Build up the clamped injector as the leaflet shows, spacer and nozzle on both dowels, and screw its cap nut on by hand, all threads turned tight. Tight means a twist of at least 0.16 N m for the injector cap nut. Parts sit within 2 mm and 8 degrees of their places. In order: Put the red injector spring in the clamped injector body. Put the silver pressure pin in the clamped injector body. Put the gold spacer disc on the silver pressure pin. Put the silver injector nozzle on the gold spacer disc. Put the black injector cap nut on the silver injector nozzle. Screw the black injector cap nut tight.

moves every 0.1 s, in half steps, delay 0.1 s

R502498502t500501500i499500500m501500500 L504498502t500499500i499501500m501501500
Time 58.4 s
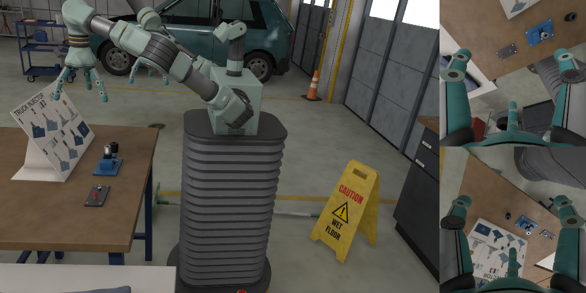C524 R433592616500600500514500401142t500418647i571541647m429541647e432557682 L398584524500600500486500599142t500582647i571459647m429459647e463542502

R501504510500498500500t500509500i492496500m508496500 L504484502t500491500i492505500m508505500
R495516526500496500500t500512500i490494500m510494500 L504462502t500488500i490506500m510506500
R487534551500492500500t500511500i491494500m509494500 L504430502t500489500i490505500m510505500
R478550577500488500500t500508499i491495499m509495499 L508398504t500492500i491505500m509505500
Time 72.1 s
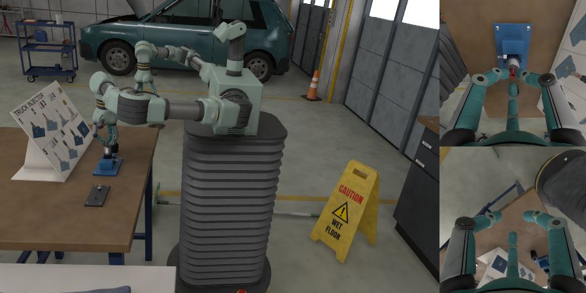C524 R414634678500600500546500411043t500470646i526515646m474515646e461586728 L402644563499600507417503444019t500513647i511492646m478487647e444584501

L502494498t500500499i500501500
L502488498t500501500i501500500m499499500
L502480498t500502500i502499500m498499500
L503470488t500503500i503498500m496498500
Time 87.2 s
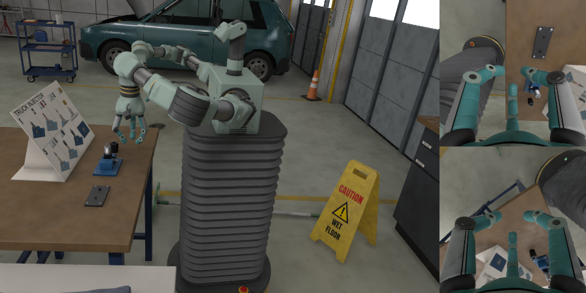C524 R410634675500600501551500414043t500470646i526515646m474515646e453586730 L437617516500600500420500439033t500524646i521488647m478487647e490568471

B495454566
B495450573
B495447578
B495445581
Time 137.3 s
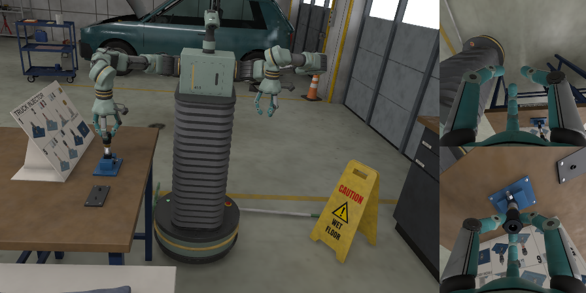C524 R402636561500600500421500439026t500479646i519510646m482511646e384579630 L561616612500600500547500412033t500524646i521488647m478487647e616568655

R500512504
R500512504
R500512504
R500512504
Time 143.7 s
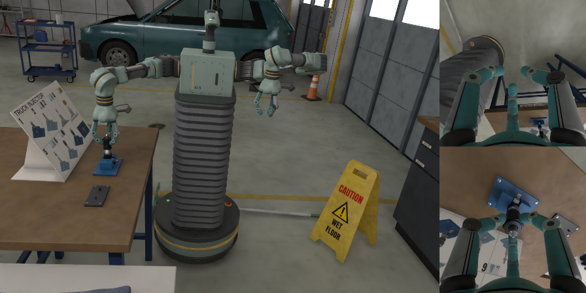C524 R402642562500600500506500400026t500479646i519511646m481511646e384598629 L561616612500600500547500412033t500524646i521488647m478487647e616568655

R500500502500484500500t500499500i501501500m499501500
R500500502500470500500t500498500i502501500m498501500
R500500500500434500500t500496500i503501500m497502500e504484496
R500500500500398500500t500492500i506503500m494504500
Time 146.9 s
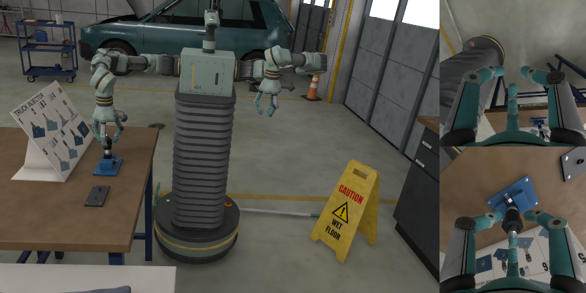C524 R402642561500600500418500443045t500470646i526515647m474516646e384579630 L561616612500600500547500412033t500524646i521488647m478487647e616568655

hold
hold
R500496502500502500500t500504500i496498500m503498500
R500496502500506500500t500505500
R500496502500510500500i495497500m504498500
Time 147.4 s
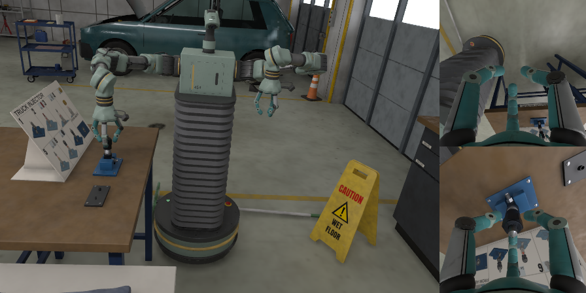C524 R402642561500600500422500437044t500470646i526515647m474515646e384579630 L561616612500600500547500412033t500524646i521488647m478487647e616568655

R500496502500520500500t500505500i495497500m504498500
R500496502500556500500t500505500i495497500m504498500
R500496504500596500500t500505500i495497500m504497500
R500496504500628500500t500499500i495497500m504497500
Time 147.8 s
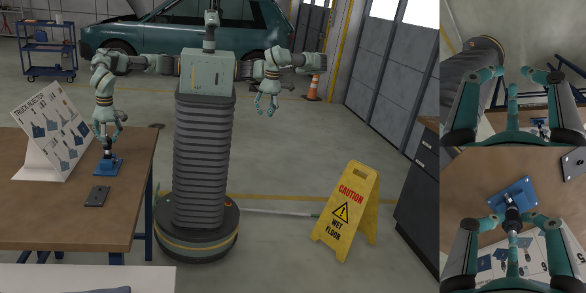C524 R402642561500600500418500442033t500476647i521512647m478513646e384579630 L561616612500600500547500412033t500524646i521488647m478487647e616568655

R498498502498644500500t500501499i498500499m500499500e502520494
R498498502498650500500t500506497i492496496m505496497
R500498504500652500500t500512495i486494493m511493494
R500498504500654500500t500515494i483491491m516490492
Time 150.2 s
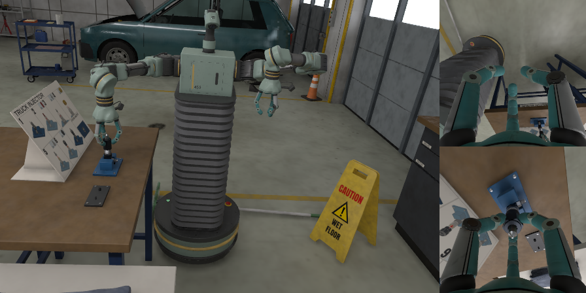C524 R402642561500600501552501415027t500479646i518510646m481512646e383594629 L561616612500600500547500412033t500524646i521488647m478487647e616568655

R498494502
hold
hold
hold
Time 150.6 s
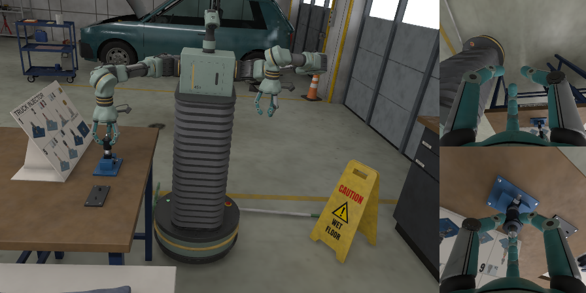C524 R402642561500600500508500400027t500479646i518510646m481511646e383596629 L561616612500600500547500412033t500524646i521488647m478487647e616568655

hold
R498496502500498500500t500510497i487494494m511492495
R498496502500494500500t500503499i495498498m504497498
R498496502500484500500t500499500i501500500m499500500
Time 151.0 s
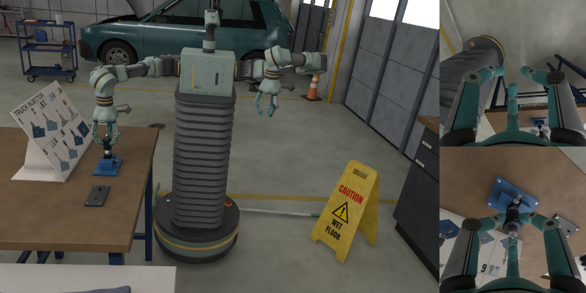C524 R402642561500600500506500400027t500478647i518510647m481512646e383596629 L561616612500600500547500412033t500524646i521488647m478487647e616568655

R498498502498468500500t500498500i502501500m498501500
R498498502498434500500t500497500i503502500m497502500
R500498502500398500500t500496500i503502500m496502500
R500498502500370500500t500495499i505503499
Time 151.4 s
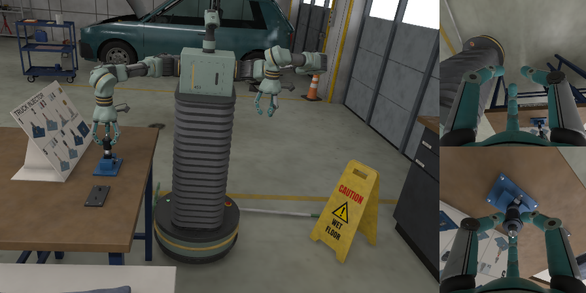C524 R402642561500600500520500402032t500476647i521511647m479512646e383595629 L561616612500600500547500412033t500524646i521488647m478487647e616568655

R500496502500356500500t500497500i503502500
R500496504500352500500t500498500i502502500m498501500
R500496504500350500500
R500498504500348500500
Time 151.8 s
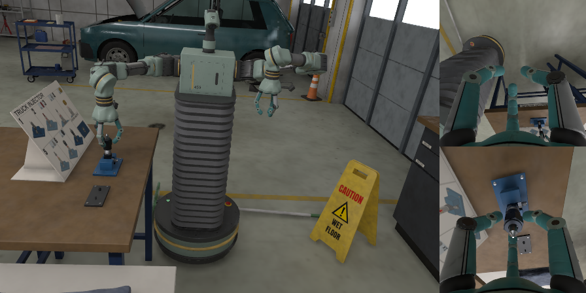C524 R402642561500600500585500447041t500471647i525514647m476514646e383592629 L561616612500600500547500412033t500524646i521488647m478487647e616568655

R500498504500348500500
R500498502500348500500
R500498502500350500500
R500496502500350500500
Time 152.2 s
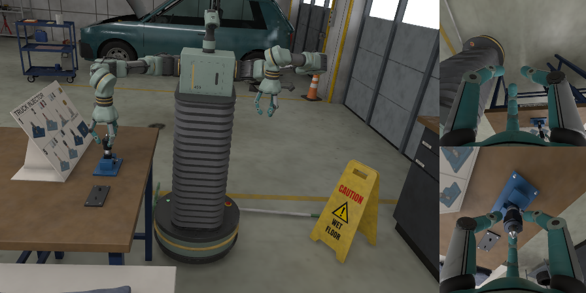C524 R402642561500600500597500524042t500471647i525514647m475514646e383589629 L561616612500600500547500412033t500524646i521488647m478487647e616568655

R500496502500348500500
R500496504500348500500e508490496
R500496504500348500500
R500498504500350498500
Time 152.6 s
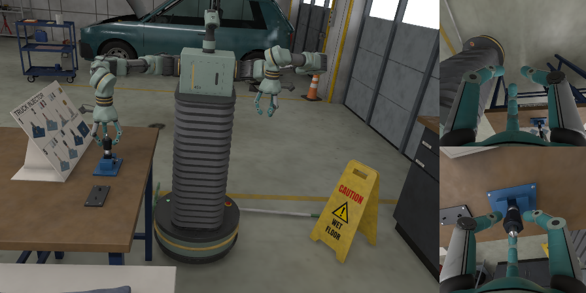C524 R402642561500600500550500586042t500471647i525514647m475515646e383586630 L561616612500600500547500412033t500524646i521488647m478487647e616568655

R500496502500350500500
R500496502500348500500
R500498504500348500500
R500498504500348500500
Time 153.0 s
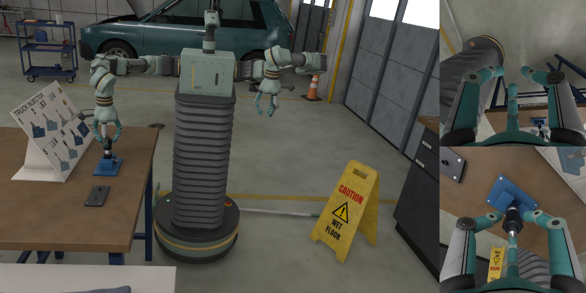C524 R402642561500600500483500599042t500471647i525514647m475515646e383584630 L561616612500600500547500412033t500524646i521488647m478487647e616568655

R502498504500348498500
R500498502500348500500
R500496502500348500500
R500496502500350500500
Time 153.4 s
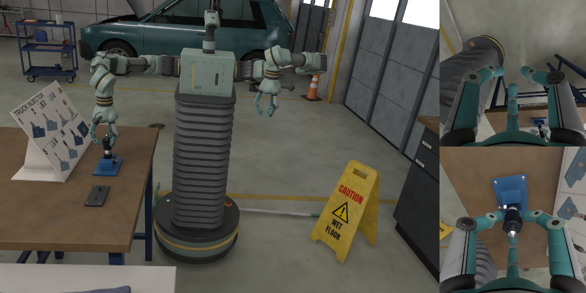C524 R402642561500600500412500548042t500471647i525514647m475515646e383582630 L561616612500600500547500412033t500524646i521488647m478487647e616568655

R500496502500350500500
R500498504500350500500
R500496504500356500500
R500498504500392500500
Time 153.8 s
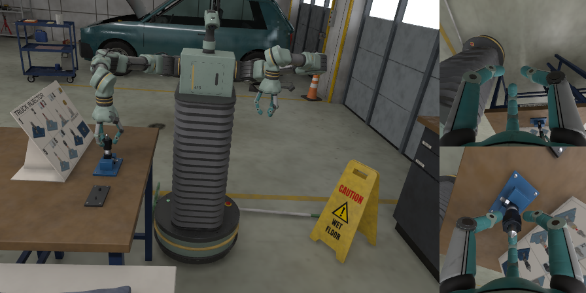C524 R402642561500600500402500480042t500471647i525514647m475515646e384580630 L561616612500600500547500412033t500524646i521488647m478487647e616568655

hold
R500498502500472500500
hold
hold
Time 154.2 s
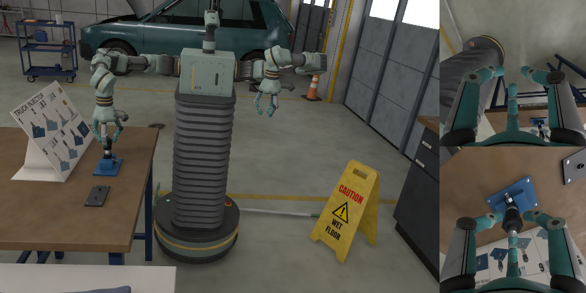C524 R402642561500600500422500438042t500471647i525514647m475515646e384579630 L561616612500600500547500412033t500524646i521488647m478487647e616568655

hold
R500498504500502500500t500504500i496498500m503498500
R500498504500504500500t500505500i496497500m504498500
R500498504500510500500t500505500i496497500
R500498504500520500500t500505500i495497500m504498500
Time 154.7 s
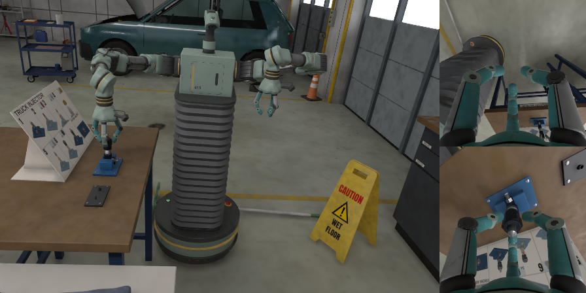C524 R402642561500600500422500438039t500473647i523514647m476514646e384579630 L561616612500600500547500412033t500524646i521488647m478487647e616568655

R500496504500556500500t500505500i495498500m504498500
R500496502500596500500t500500499i495498500m504498500
R500498502500628500500t500499499i500500499m504498500
R500498502500644500500t500506498i493496497m505497498
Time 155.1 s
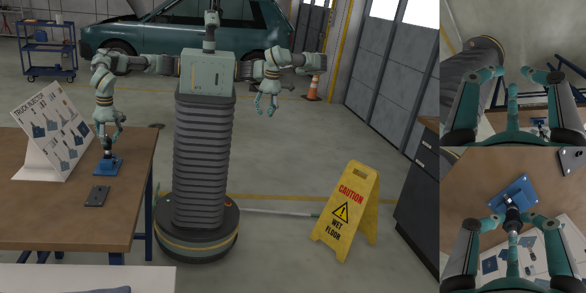C524 R402642561500600500410500457030t500477647i520511648m480512647e384580630 L561616612500600500547500412033t500524646i521488647m478487647e616568655

R500498502500650500500t500513496i487493494m510493495
R500498504498652500500t500516494i482491491m515489491e502522492
R500498504498654500500m515489491
R500498504498654500500
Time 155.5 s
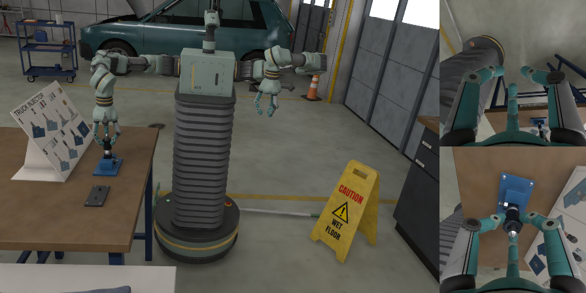C524 R402642561500600501405500532027t500478647i518510647m481512647e384581630 L561616612500600500547500412033t500524646i521488647m478487647e616568655

R500496504500654500500
R500496502500652500500
R500496502500652500500
R500496502500652500500
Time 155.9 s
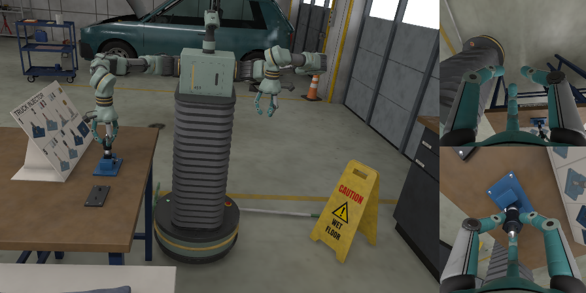C524 R402642561500600500458500591027t500478646i518510646m481512646e383584630 L561616612500600500547500412033t500524646i521488647m478487647e616568655

R500496502500654500500
R500496502500654500500
R500496502500654500500
R500496502500654500500
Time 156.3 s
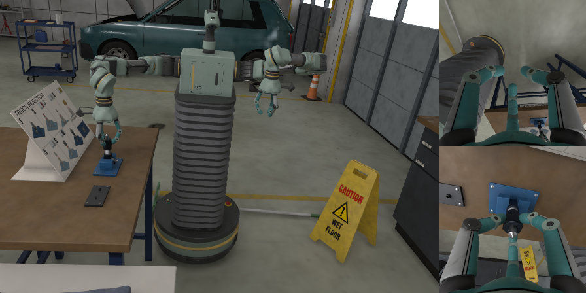C524 R402642561500600500527500596027t500479646i518511646m481512646e383586630 L561616612500600500547500412033t500524646i521488647m478487647e616568655

R500496502500654500500
R500496502500652500500
R500496502500652500500
R500496502500652502500
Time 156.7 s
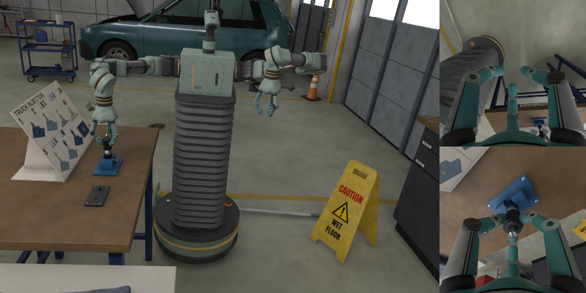C524 R402642562500600500593500537027t500479646i518511647m481512646e383588630 L561616612500600500547500412033t500524646i521488647m478487647e616568655

R500496502500654502500
R500496500500654502500
R500496500498654500500
R500496500498654500500e510528492
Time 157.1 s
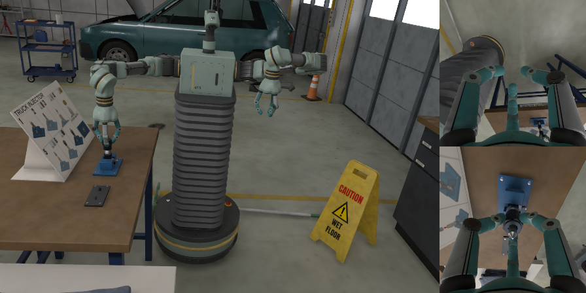C524 R402643562500600501595500468027t500479646i518511647m481512646e383591629 L561616612500600500547500412033t500524646i521488647m478487647e616568655

R500494502498652500500
R498496502500646500500
R498494502500608500500
hold
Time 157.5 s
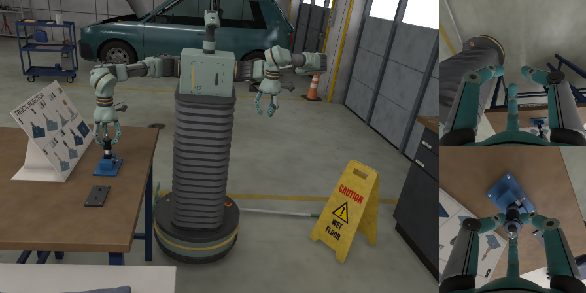C524 R402643561500600500543500410027t500479646i518510647m481512646e383595629 L561616612500600500547500412033t500524646i521488647m478487647e616568655

Rm515488491
R498494502498510500500
hold
hold
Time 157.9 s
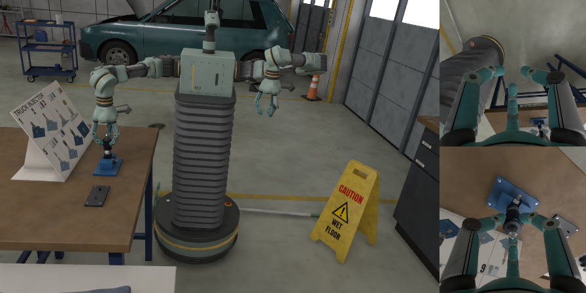C524 R402643561500600500507500400027t500478646i518510647m481511646e383596629 L561616612500600500547500412033t500524646i521488647m478487647e616568655

hold
R498496502500498500500t500510496i487493494m511491494
R498496502500494500500t500503499i495498498m504497498
R498496502500484500500t500499500i501500500m499500500
R498498502500468502500t500498500i502501500m498501500
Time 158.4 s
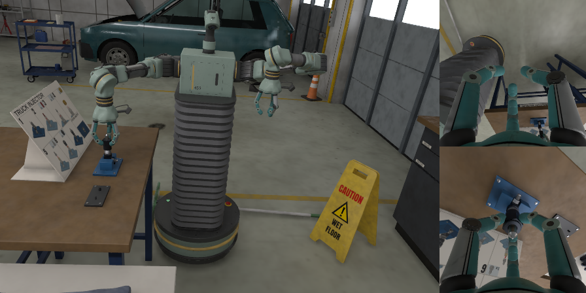C524 R402643561500600500506500400027t500478647i518510647m481511646e383596629 L561616612500600500547500412033t500524646i521488647m478487647e616568655

R498498502500432500500t500497500i503501500m497502500
R500498502500398500500t500496500i503502500m496502500
R500498502500370500500t500495499i505503499m496502500
R500496504500356500500t500497500i504502500
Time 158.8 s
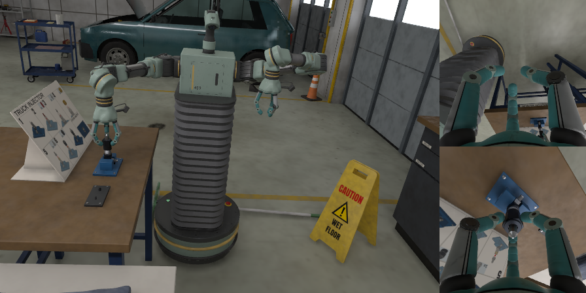C524 R402643561500600500534500406035t500474647i522512647m478513646e383595629 L561616612500600500547500412033t500524646i521488647m478487647e616568655

R500498504500352500500
R500496504500350500500i501501500
R500498504500350500500
R500496502500348500500
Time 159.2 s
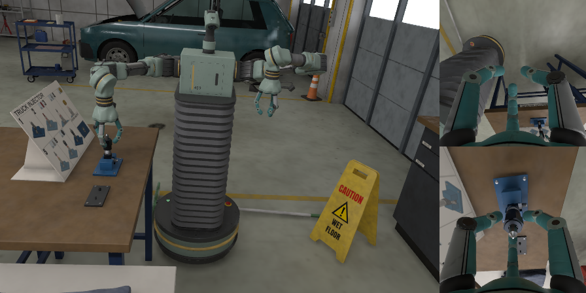C524 R402643561500600500585500447041t500471647i525514647m476514646e383591629 L561616612500600500547500412033t500524646i521488647m478487647e616568655

R500498502500348498500
R500496502500348498500
R500496502500348500500
R500496504500348500500
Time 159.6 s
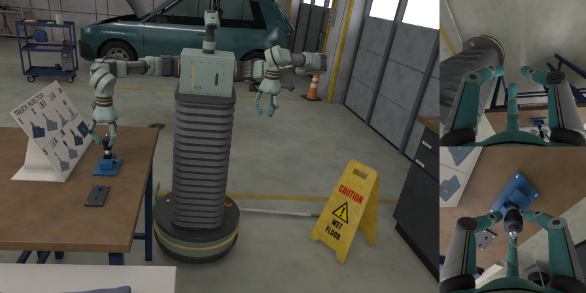C524 R402643561500600500594500533041t500471647i525515647m475514646e383588629 L561616612500600500547500412033t500524646i521488647m478487647e616568655

R500496504500350500500
R500498504500350500500
R502498502500350500500
R502498502500348500500
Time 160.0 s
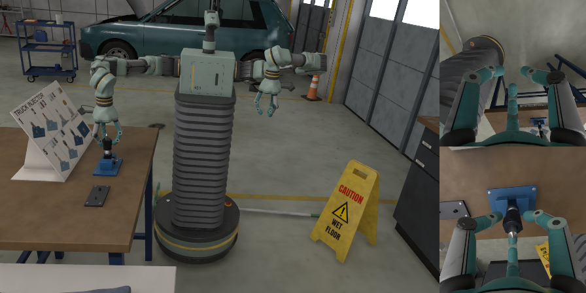C524 R402643561500600501542500591041t500471647i525515647m475514646e383586630 L561616612500600500547500412033t500524646i521488647m478487647e616568655

R500498502500348500500
R500496504500348498500
R500496504500348498500
R500496504500348500500
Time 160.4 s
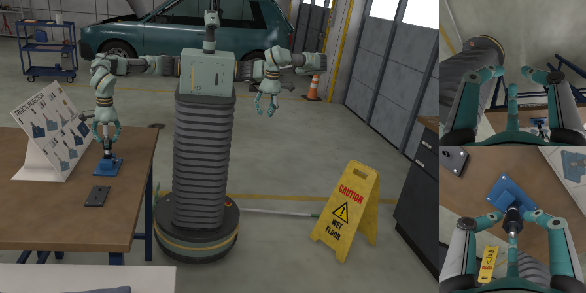C524 R402643561499600500473500596041t500471647i525515647m475514646e383583630 L561616612500600500547500412033t500524646i521488647m478487647e616568655

R500498502500348500500
R500496502500350500500
R500498502500350500500
R500498504500350500500
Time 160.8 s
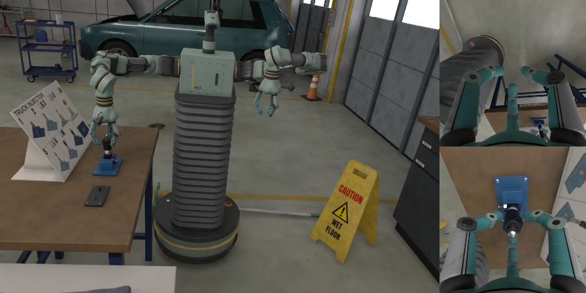C524 R402643561500600500408500539041t500471647i525515647m475514646e384581630 L561616612500600500547500412033t500524646i521488647m478487647e616568655

R500498504500348500500
R500496504500356500500
R500496502500392500500
hold
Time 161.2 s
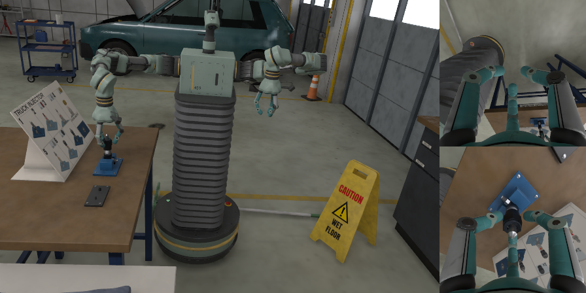C524 R402643561499600500408500462041t500471647i525515647m475514646e384580630 L561616612500600500547500412033t500524646i521488647m478487647e616568655

R500498502
R500498502500490500500
hold
hold
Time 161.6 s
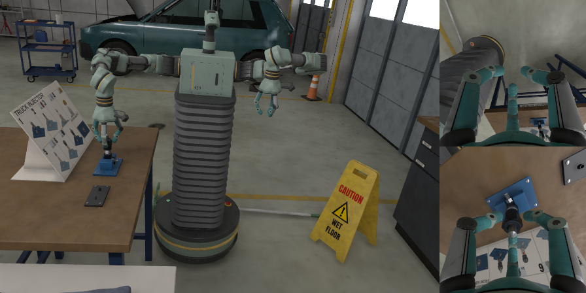C524 R402643561500600500421500438041t500471647i525515647m475514646e384579630 L561616612500600500547500412033t500524646i521488647m478487647e616568655

hold
R500498504500502500500t500505500i497498500m503498500
R500496504500506500500i496498500
R500496504500510500500t500505500i496498500m504498500
R500496504500520500500t500505500i496498500m504498500
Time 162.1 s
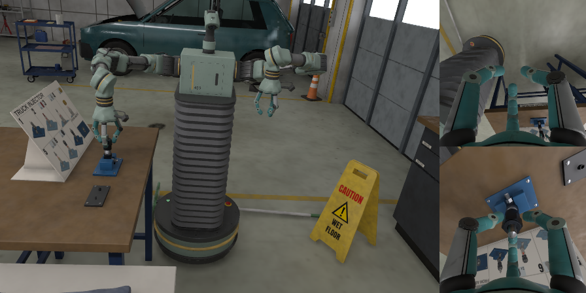C524 R402643561500600500421500438036t500475647i524514647m477513646e384579630 L561616612500600500547500412033t500524646i521488647m478487647e616568655

R500496504500556500500t500501500i496497500m504498500
R500498504500596500500i496497500m504498500
R500498504498628500500t500502499i499500500m500499500e502518492
R500498504500644500500t500508497i494497497m505496497
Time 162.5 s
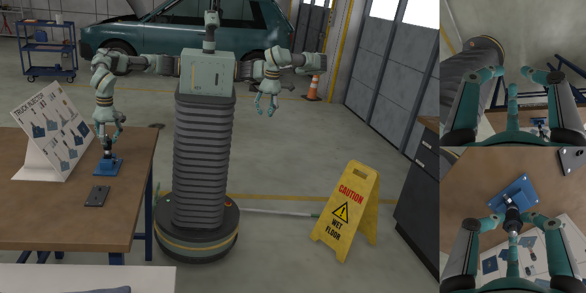C524 R402642561500600500409500458031t500476647i520511647m481512647e384579630 L561616612500600500547500412033t500524646i521488647m478487647e616568655

R500498504500650500500t500513495i488494494m511492494
R500498502500652500500t500516493i483491491m516489491
R500498502498652500500t500515494m515490492
R500496504498654500500
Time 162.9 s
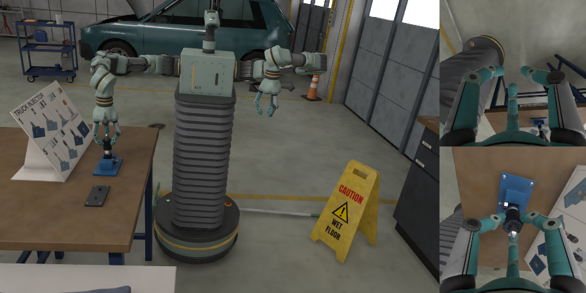C524 R402643561500600501405500533028t500478647i519511646m481512646e383582630 L561616612500600500547500412033t500524646i521488647m478487647e616568655

R500496504498654500500m515490492
R498496504500654500500
R500496504500652500500
R500496504500652500500
